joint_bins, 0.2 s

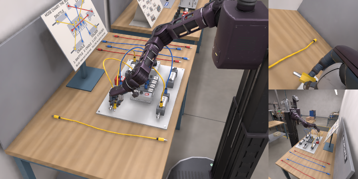R joints 57 19 -93 85 14 -66 90, 541 8 969, 11 4 -99, 99 -3 11, 1, tips 12 30 104, 13 50 105, 6 38 53, -8 36 47, -18 35 43. Torso joints 872. Base. Camera 392 937 1839, 5 -77 -64, -100 -6 -1

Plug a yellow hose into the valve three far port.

143 134 130 150 142 112 125 0 128 128 128 128 128 128 128 128 128 128 128 128 128 128 128 127 128 128 128
